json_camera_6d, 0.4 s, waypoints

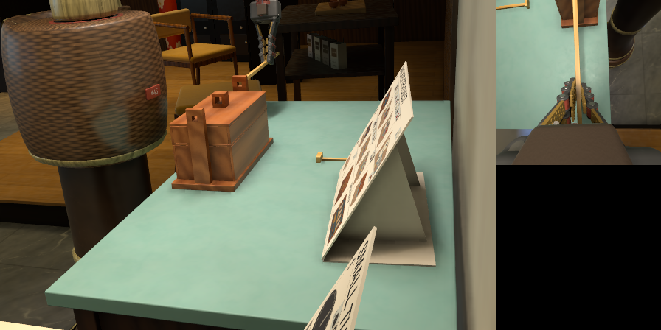R 61 -342 1845, 3 100 -1, -95 3 32, 9. Base. Camera 1313, -9 -93 -35
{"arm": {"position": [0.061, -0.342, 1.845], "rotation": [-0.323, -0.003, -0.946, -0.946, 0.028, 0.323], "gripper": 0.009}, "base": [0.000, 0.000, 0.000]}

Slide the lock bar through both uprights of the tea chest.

{"arm": {"position": [0.059, -0.337, 1.839], "rotation": [-0.337, -0.004, -0.942, -0.941, 0.036, 0.336], "gripper": 0.000}, "base": [0.000, 0.000, 0.000]}
